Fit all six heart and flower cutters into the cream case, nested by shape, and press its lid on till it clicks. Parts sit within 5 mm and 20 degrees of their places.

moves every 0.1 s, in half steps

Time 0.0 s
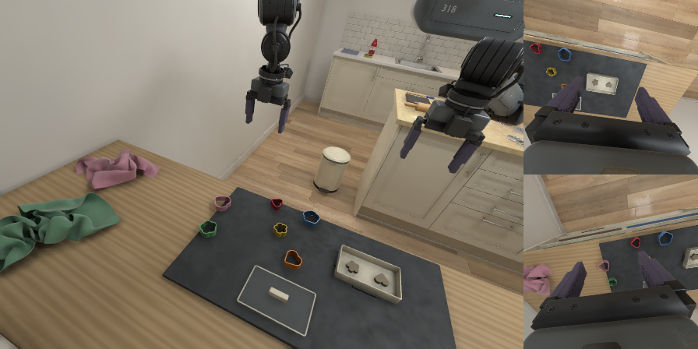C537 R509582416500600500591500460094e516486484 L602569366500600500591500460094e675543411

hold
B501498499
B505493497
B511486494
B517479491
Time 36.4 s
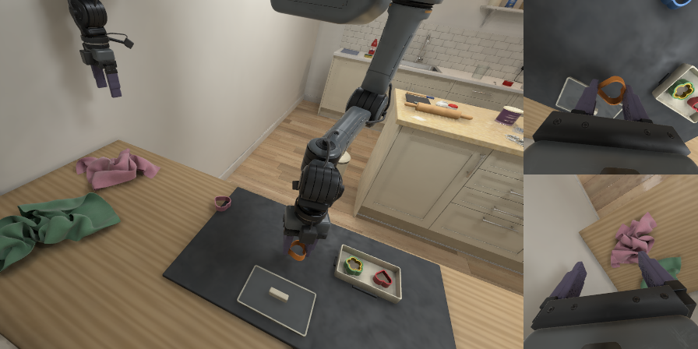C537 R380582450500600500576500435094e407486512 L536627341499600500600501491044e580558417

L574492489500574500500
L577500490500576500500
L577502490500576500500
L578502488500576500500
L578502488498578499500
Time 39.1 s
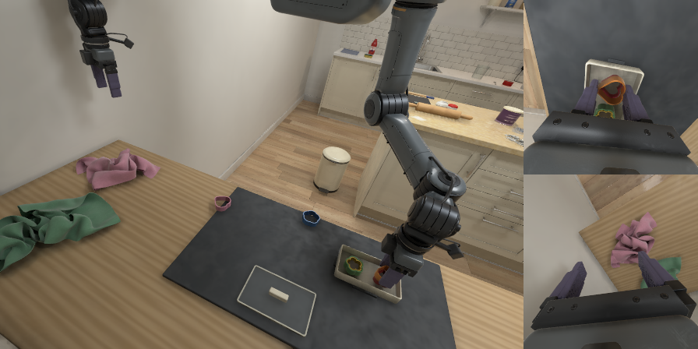C537 R380582450500600500576500435094e407486512 L593635333500600500459500409044e594557417

hold
hold
L500516500
L500528500500500500514
L500518500500500500506
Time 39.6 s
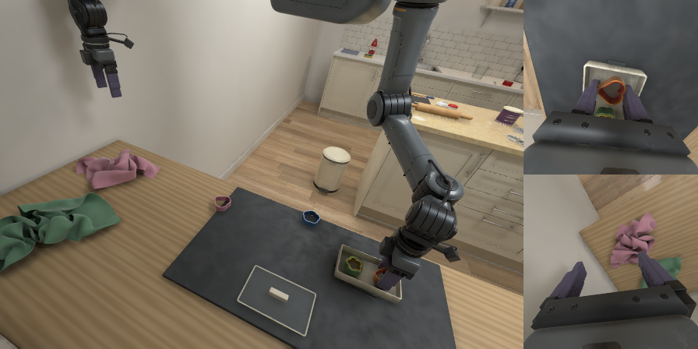C537 R381582450500600500576500435094e407486512 L593639334500600500459500409044e596557416

L500506500
hold
hold
hold
hold
hold
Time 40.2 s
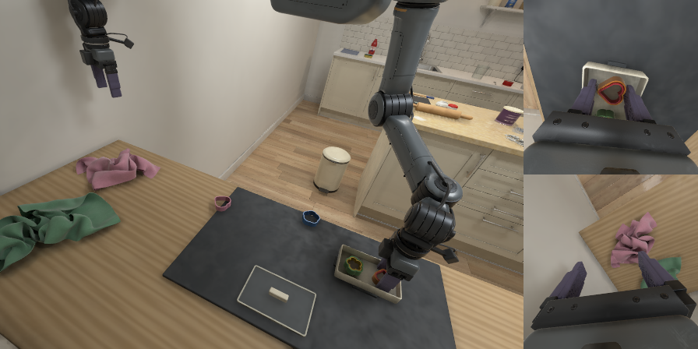C537 R380582450500600500576500435094e407486512 L593640333500600500459500409050e596557416

L500478500
L498456501
L489446511
L478448527500504500522
L458468555500508500500
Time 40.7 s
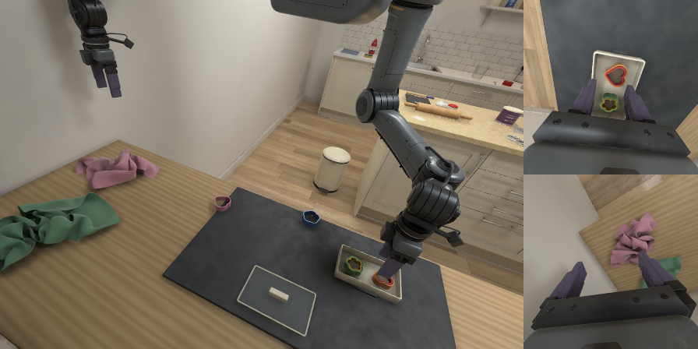C537 R380582450500600500576500435094e407486512 L590629336500600500458500409050e589558421

L437488578500512500500
L426500594502514499500
L426502594502514501500
L425504591500516500500
L424504593500516500500
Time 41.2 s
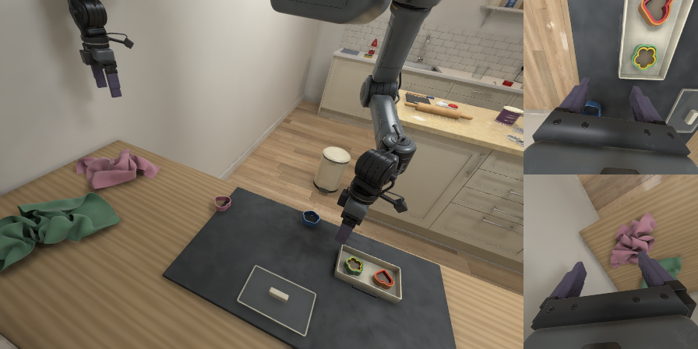C537 R380582450500600500576500435094e407486512 L571627360501600500447500415072e596553441

L426504594499514502500
L428506588501512502500
L443514569502510501500
L462520546e539492478
L483516522
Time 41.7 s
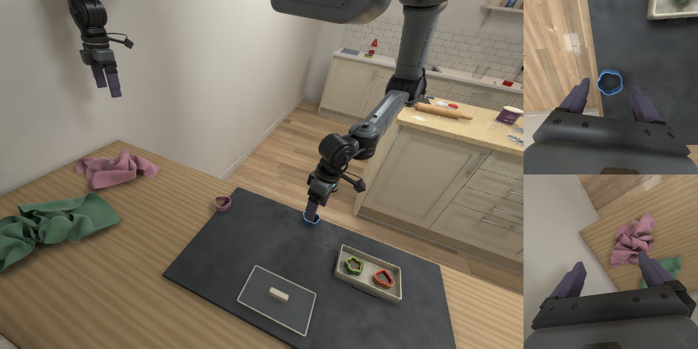C537 R380582449500600500576500435094e407486512 L554630380501600500439500421072e615548439

hold
hold
L501500498
L500502500
L500514500
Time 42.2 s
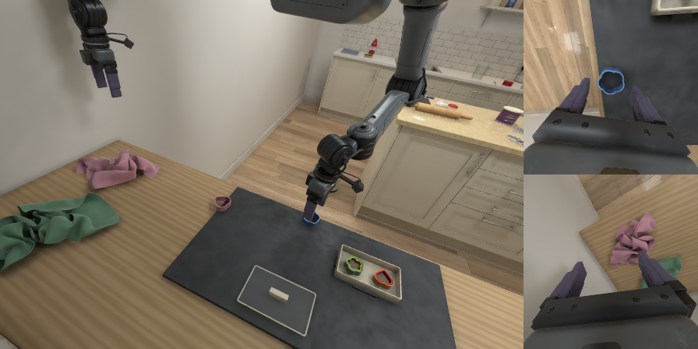C537 R380582450500600500576500435094e407486512 L554632382500600500439500421072e615548439

L499528498
L499532498
L498528501
L499526502
L500522500
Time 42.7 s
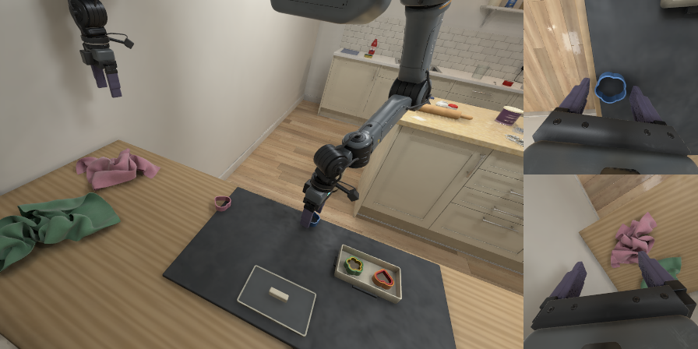C537 R381582450500600500576500435094e407486512 L553639382500600500439500421072e616549434

L502512499
hold
hold
hold
L498500499500502500460
L500500500500502500460
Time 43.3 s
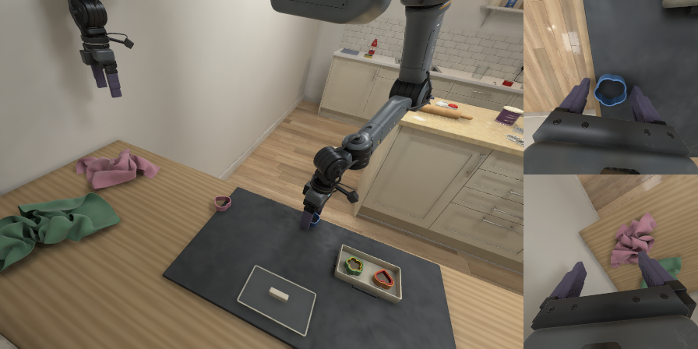C537 R380582450500600500576500435094e407486512 L553641381500600500438500421072e617549433

L500500500500500500460
hold
L500500500500500500460
L500500500500500500460
L500498500500500500490
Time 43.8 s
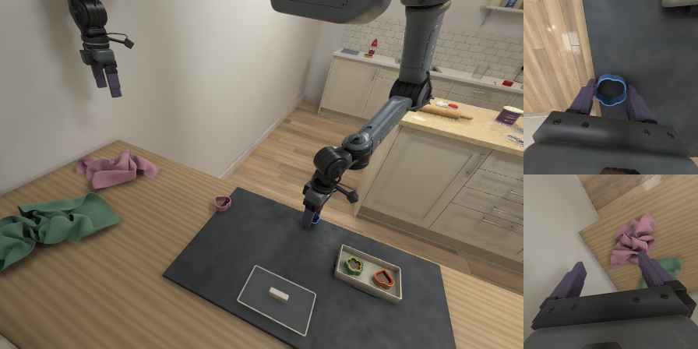C537 R380582450500600500576500435094e407486512 L553641381500600500438500421054e617549433

L500480500500500500490
L501460498500500500490
L505450491500498500500
L510448480500496500500
L524458453500490500500
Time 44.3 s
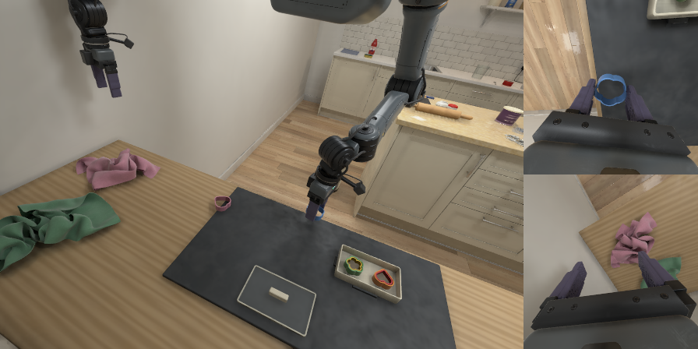C537 R381582450500600500576500435094e407486512 L555630379500600500439500420053e613549440

L539474426500486500500
L550490410500484500500
L553500405500482500500
L554502401501480498500
L552504402499482498500
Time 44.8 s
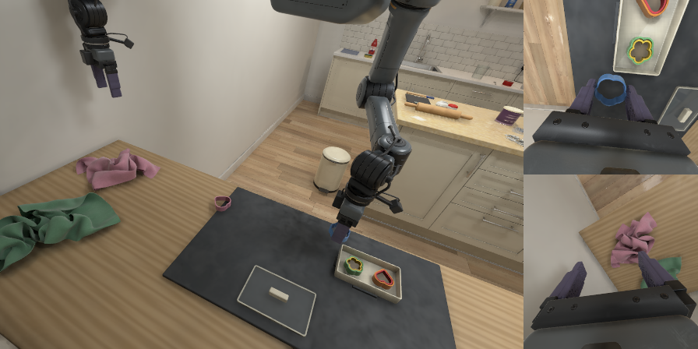C537 R380582450500600500576500435094e407486512 L568627356499600501453500412053e591555437

L544512415498486499500
L537522433498490499500
L521528462
L509526484
L501516496
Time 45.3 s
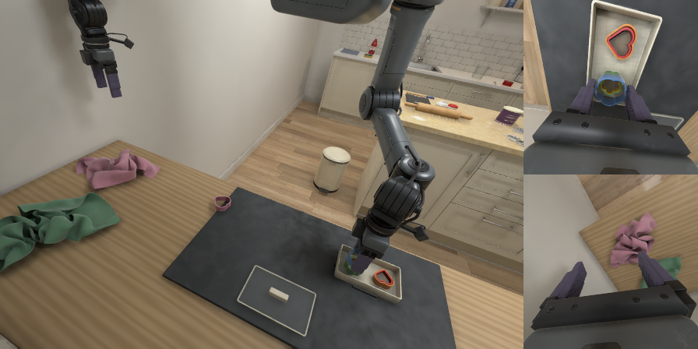C537 R381582450500600500576500435094e407486512 L576633341500600500460500408053e592557424

hold
hold
L499502502500502500500
L498506499
L498506499
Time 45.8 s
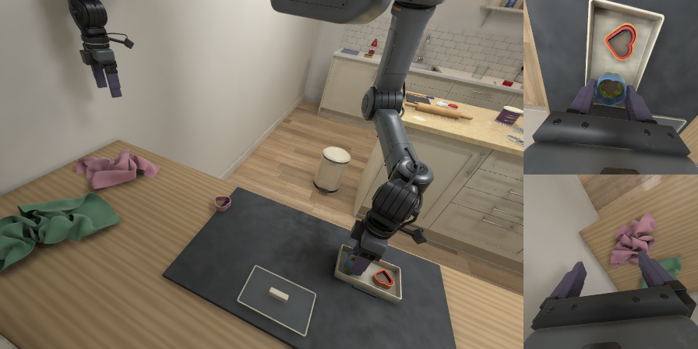C537 R381582450500600500576500435094e407486512 L576634341500600500459500409053e593557424

L500504500
L502506501
L500506500
L500504500
L500502500
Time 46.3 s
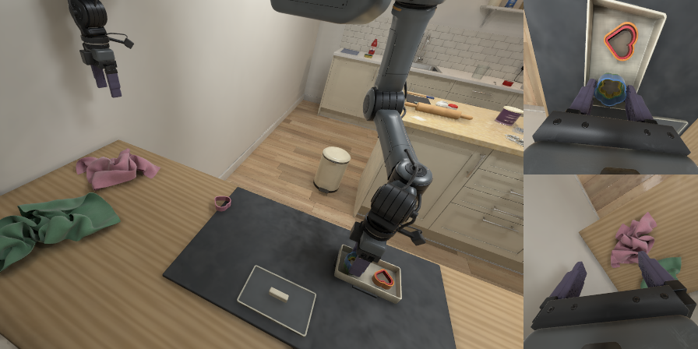C537 R380582450500600500576500435094e407486512 L576636341500600500459500409053e594557423

hold
hold
L500514500
L500526500500502500514e508500492
L502520501500502500505e503500497
L500506500500500500500
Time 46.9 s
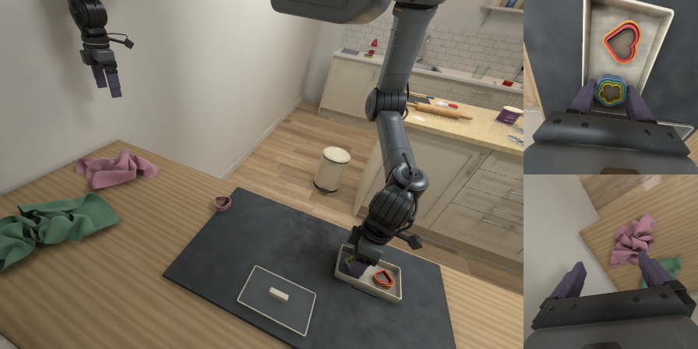C537 R381582450500600500576500435094e407486512 L576640341500600500458500409054e595557422

hold
hold
hold
hold
hold
L498478499
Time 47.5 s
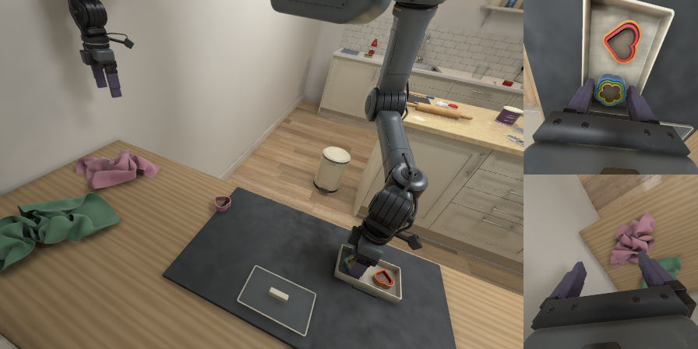C537 R381582450500600500576500435094e407486512 L576639341500600500458500409058e595557422

L496454501500498500500
L483446508500492500500
L467450520500486500512
L434468536500472500500
L405490550502458501500
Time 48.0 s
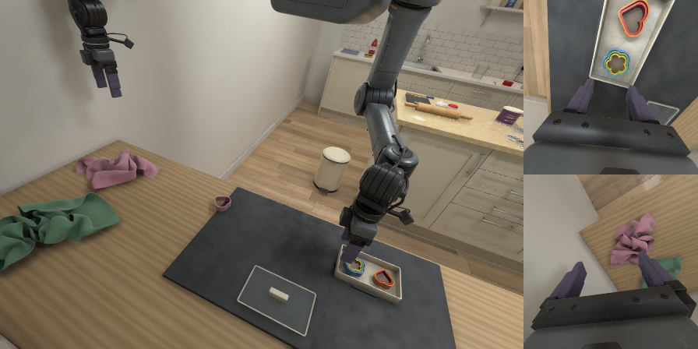C537 R381582450500600500576500435094e407486512 L568627345500600499470499405058e589557429

L392500559502452501500
L390502559500452500500
L392502559500452500500
L392502559500452500500
L390502561502452501500
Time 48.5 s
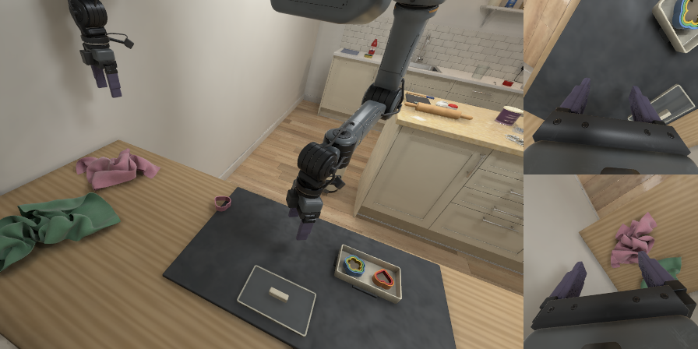C537 R381582450500600500576500435094e407486512 L537627361500600500516500401070e595556429

L390500561501452502500
L388500558499452502500
L390502559500452500500
L390500559500452500500
L390500559502452501500
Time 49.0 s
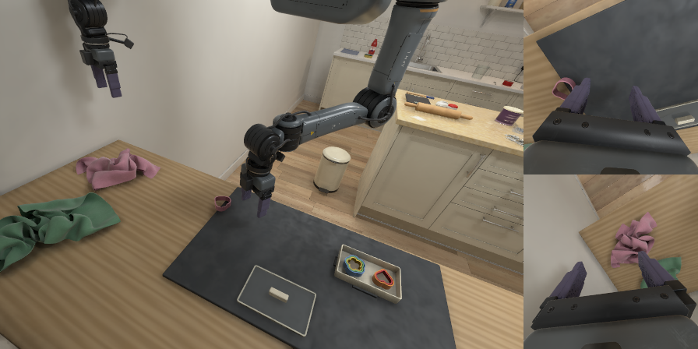C537 R381582450500600500576500435094e407486512 L504628379500600500563500422070e586558418

L390500559502454501500
L395502556499456502500
L419512544499470502500
L446520529500484500500
L475514514
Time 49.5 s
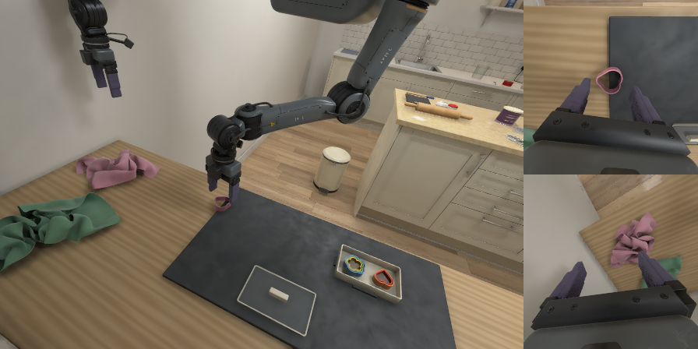C537 R380582450500600500576500435094e407486512 L481631390500600500583500444070e565556416

hold
L502500501
L500500500
L498502499
L500514500
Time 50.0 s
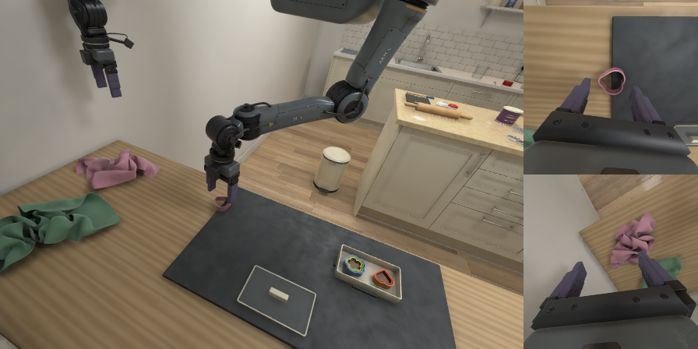C537 R380582450500600500576500435094e407486512 L481632391500600500583500444070e564556417

L502526501
L502530501
L502530501
L502526501
L500522500
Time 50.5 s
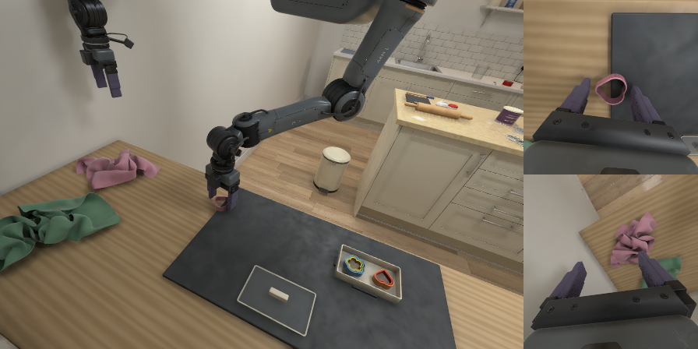C537 R381582450500600500576500435094e407486512 L482640391500600500583500444070e562556418

L500512500
hold
hold
hold
L500500500500502500460
L500500500500502500460
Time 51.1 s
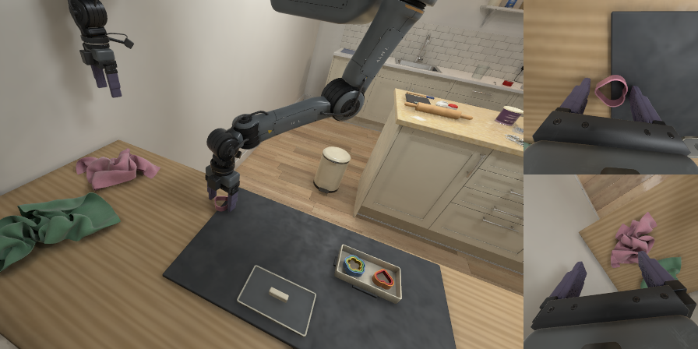C537 R380582450500600500576500435094e407486512 L482640391500600500582500443070e561555418

L500500500500500500460
L500500500500500500460
L500500500502500501460
L500500500500500500490
L500496500500500500490
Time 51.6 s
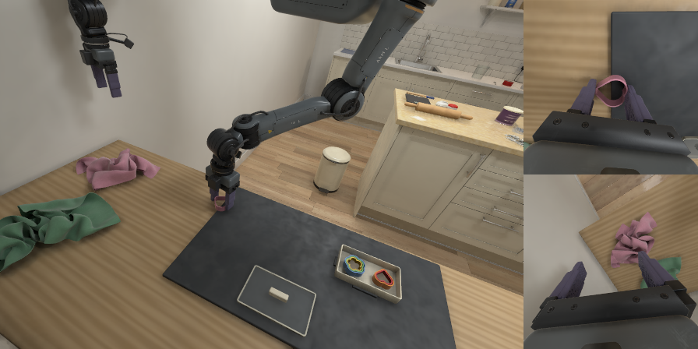C537 R380582450500600500576500435094e407486512 L482640391500600500582500443051e561555418

L501478498500500500490
L503458497
L512444493500504500500
L530444483500512500500
L563462468500522500500
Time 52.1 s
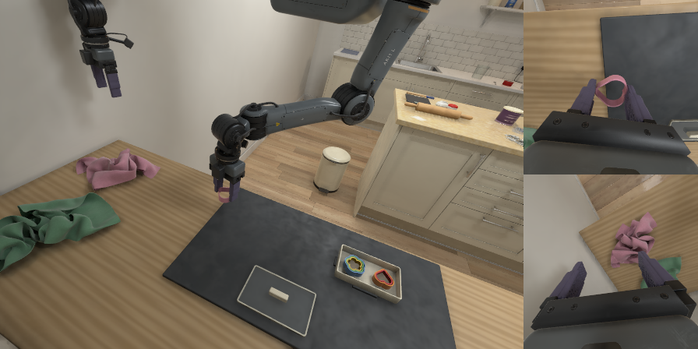C537 R380582450500600500576500435094e407486512 L485629389499600500580500440051e568557416

L592482453500532500500
L607494444501540498500
L610500441501542498500
L610502441500540500500
L612502442500540500500
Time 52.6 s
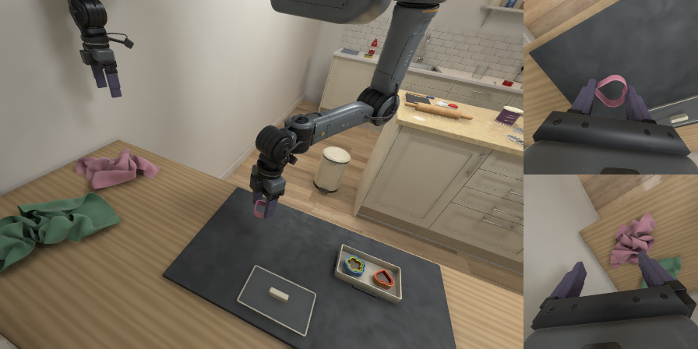C537 R381582450500600500576500435094e407486512 L516627373499600501550501413051e589558421

L612502442498540499500
L610502441498540499500
L610502441500540500500
L610502441500540500500
L610500441499540498500
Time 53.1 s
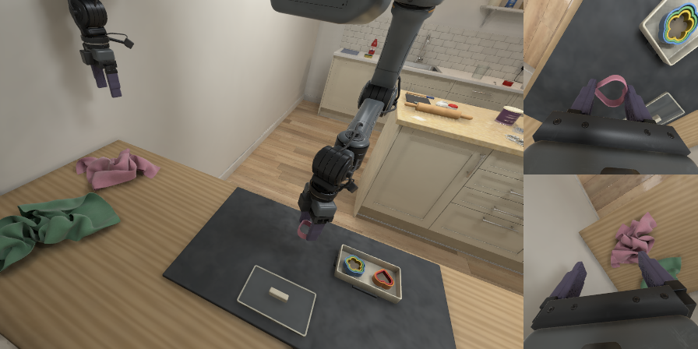C537 R380582450500600500576500435094e407486512 L547627357499600501513501401051e593556433

L612500442499540498500
L610502439500542500500
L610502441500540500500
L610500441498540499500
L609502443498540499500
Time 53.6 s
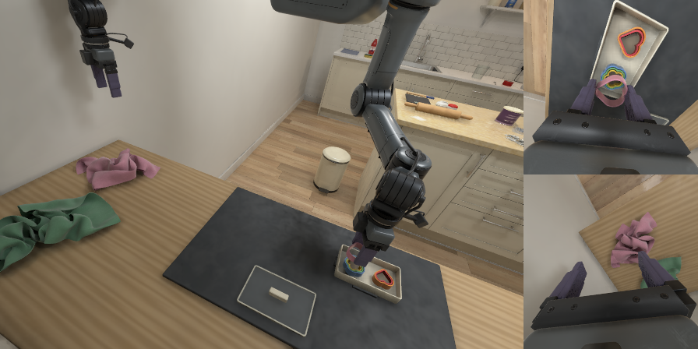C537 R380582450500600500576500435094e407486512 L578627341499600500474500404051e586557428

L597510448501532498500
L578518457501524498500
L549526474
L521528491498504499500
L504518499
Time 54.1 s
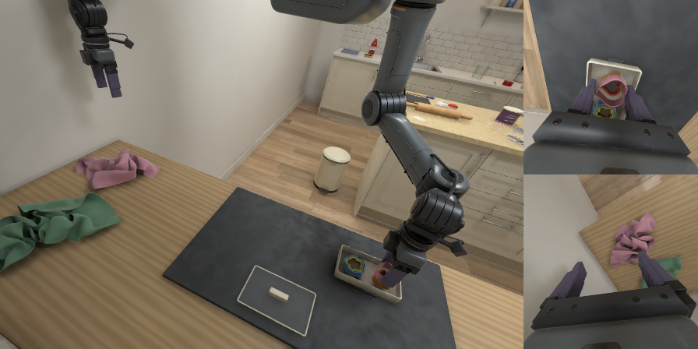C537 R381582450500600500576500435094e407486512 L593633333500600500459500409051e592558417

hold
hold
hold
L500502500
L501506498
L501506498
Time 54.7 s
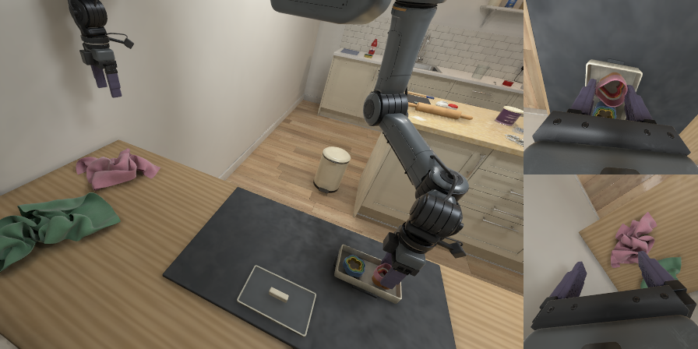C537 R380582450500600500576500435094e407486512 L593634333500600500459500409051e593557417

L501504498
L500506500
L500508500
hold
hold
hold
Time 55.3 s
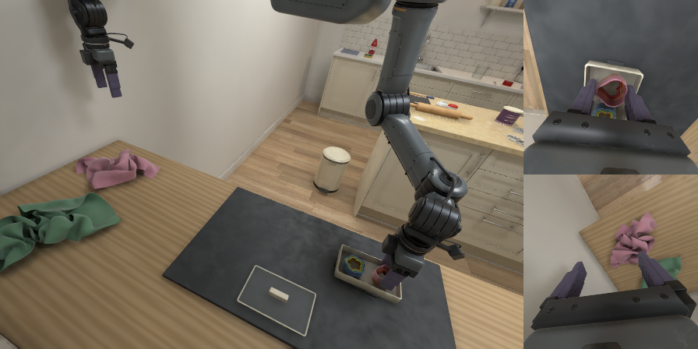C537 R380582450500600500576500435094e407486512 L593636333500600500459500409051e594557417

L500514500
L500526500502500501514
L500520500502500501506
hold
hold
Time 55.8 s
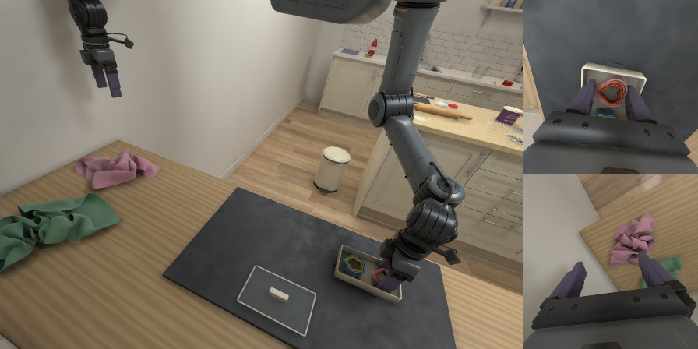C537 R381582450500600500576500435094e407486512 L593639333500600501459500409054e596557415

hold
hold
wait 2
L500480500
L498458499
L488446497
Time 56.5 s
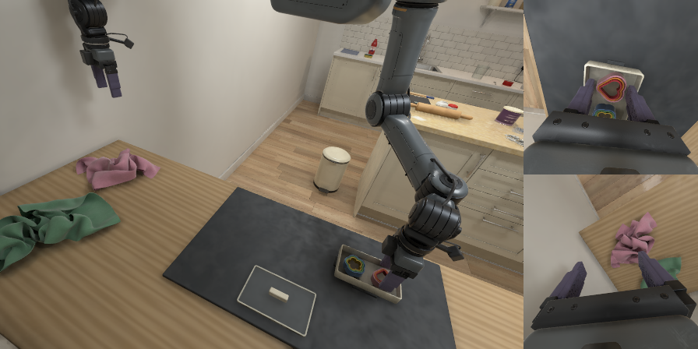C537 R381582450500600500576500435094e407486512 L593636333500600501459500409057e593557416

L474446495500500500478
L443464488
L410484481
L392496476
L389500475
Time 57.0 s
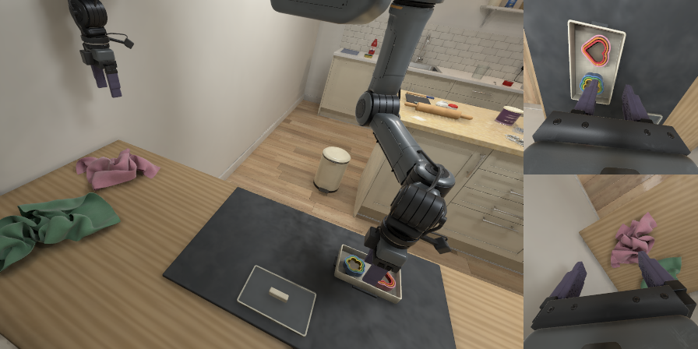C537 R380582450500600500576500435094e407486512 L577627330500600500459500409045e586558414

L389500475
L386502477
L386502477
L386502477
L389500475
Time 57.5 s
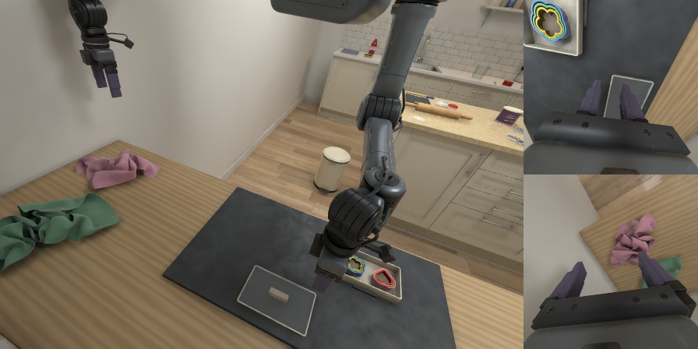C537 R380582450500600500576500435094e407486512 L543627322500600501459501409035e581557400

L394502477
L418510481
L445516489
L474512495
hold
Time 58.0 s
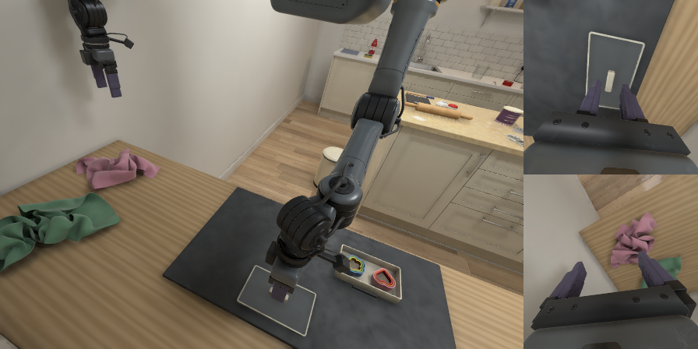C537 R380582450500600500576500435094e407486512 L523630318500600501459501409035e573553388

hold
hold
hold
L501514502
L501528504
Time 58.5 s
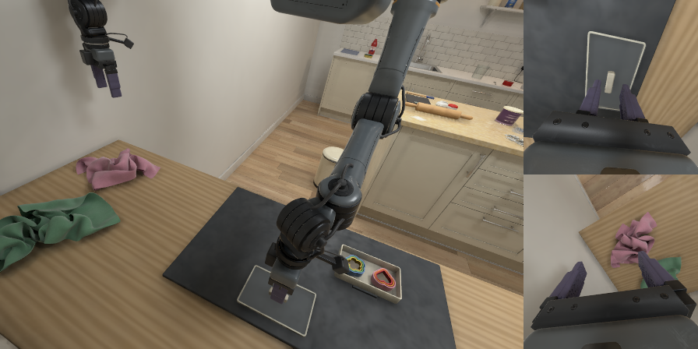C537 R380582450500600500576500435094e407486512 L524632318500600501459500409035e573553388

L501532504
L499528502
L500526500
L500522500
L500514500
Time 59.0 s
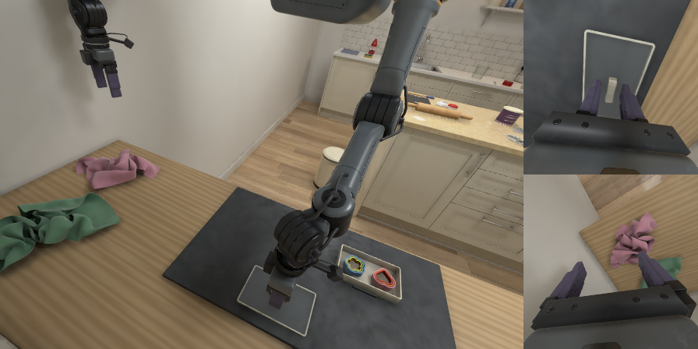C537 R380582450500600500576500435094e407486512 L524639318500600501459500409035e573552386

hold
L502500501
hold
L500500500500500500464
L500500500
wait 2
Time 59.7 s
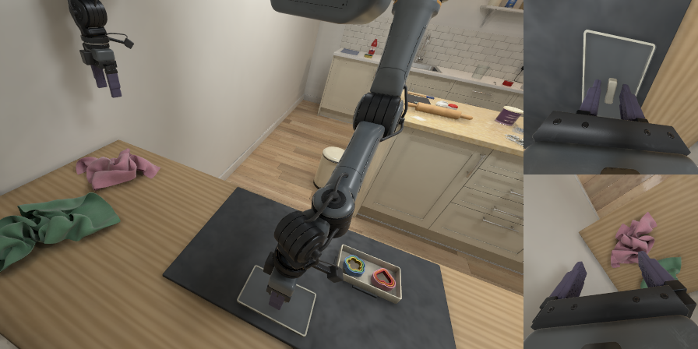C537 R380582450500600500576500435094e407486512 L524639318499600500459500409035e573552386

hold
hold
hold
hold
L500496500
L498480499
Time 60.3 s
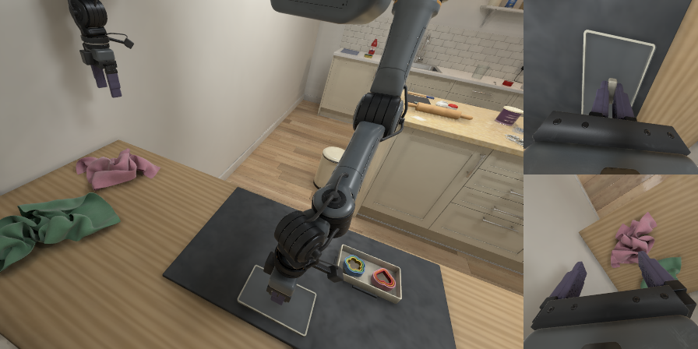C537 R380582450500600500576500435094e407486512 L524639318499600500459500409013e573552386

L500460500
L508444502
L519440507
L548454515
L577470523
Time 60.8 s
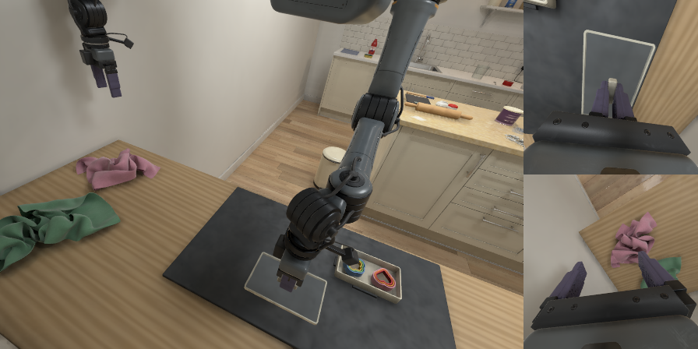C537 R380582449500600500576500435094e407486512 L529625320499600500459500409013e576555394

L600488530
L609498532
L613502533
L615502534
L615504534e518502563
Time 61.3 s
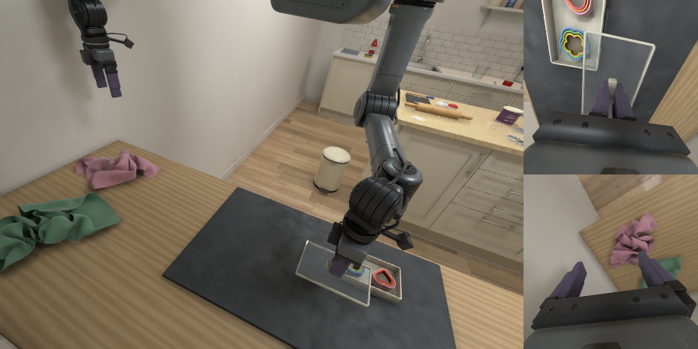C537 R380582450500600500576500435094e407486512 L556624328499600500459500409013e583558412

L611504533
L599508532
L584512525
L554520515
L521524506
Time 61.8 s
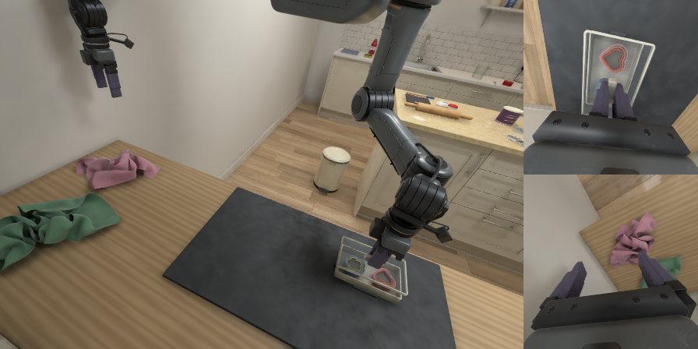C537 R381582450500600500576500435094e407486512 L583627337499600500459500409013e586558422

L506516502
hold
hold
hold
hold
L499508496504500499500
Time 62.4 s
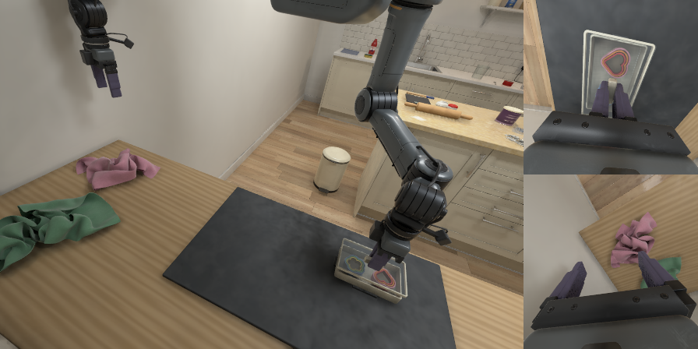C537 R381582450500600500576500435094e407486512 L584630337500600501459501409013e588558422

L500516494508500500500
L502514494
L502510501
L498506506
L495502509
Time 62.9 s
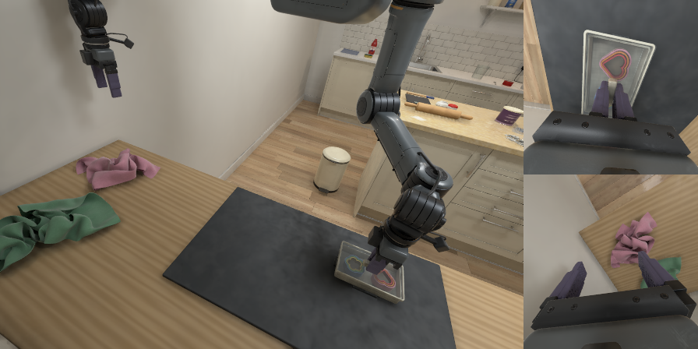C537 R381582450500600500576500435094e407486512 L584633337499600504459504409013e589558419

L498502506498500499500
L499506504494502500500
L499506502
L501506498498502499500
hold
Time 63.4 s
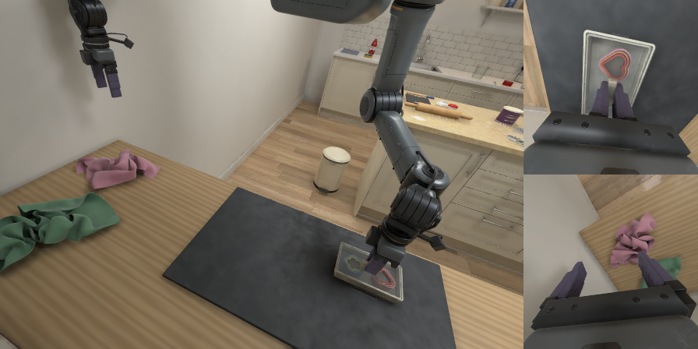C537 R380582450500600500576500435094e407486512 L584634337500600501458500409013e591557421

L502502501
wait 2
L500504500
L500510500
L500514500
L500520500
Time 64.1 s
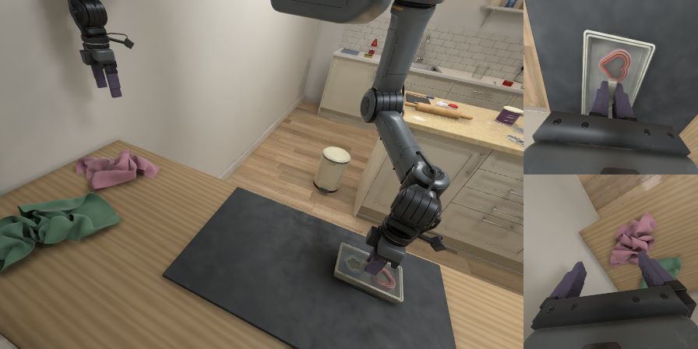C537 R381582450500600500576500435094e407486512 L584634337500600501458500409013e592557421

L500522500
L501524504
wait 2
L501514504
L501504504
L501498504
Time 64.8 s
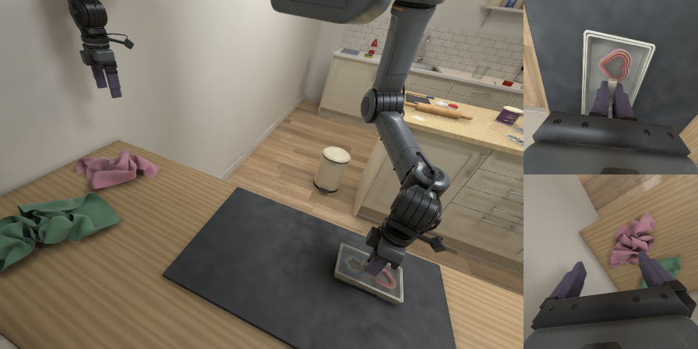C537 R381582449500600500576500435094e407486512 L584634337500600500458500409013e592558420

L501494502
L500492500
hold
L500498500
hold
hold
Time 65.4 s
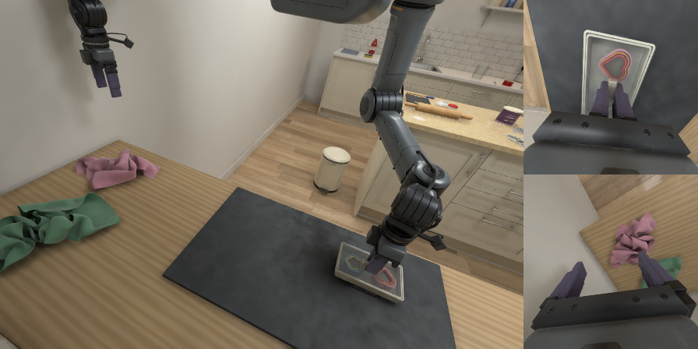C537 R380582450500600500576500435094e407486512 L584633337500600500459500409013e591557421

L500502500
L500506500500500500523
hold
hold
L500500500
